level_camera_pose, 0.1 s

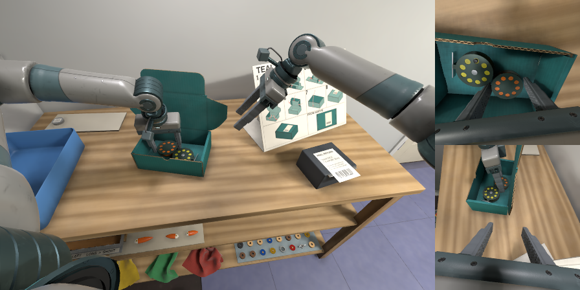R 76 388 518, -55 83 8, 15 0 99, 70. L -179 514 505, -2 97 23, -99 0 -10, 78. Base. Head 24 44. Camera 532, 1 70 71, 100 -1 0
R519597380445583508515500599070 L455628376498597523401500490078 B500500500 E500500

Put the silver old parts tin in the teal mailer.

R519597379 L455620376498597523401500490086 E501500
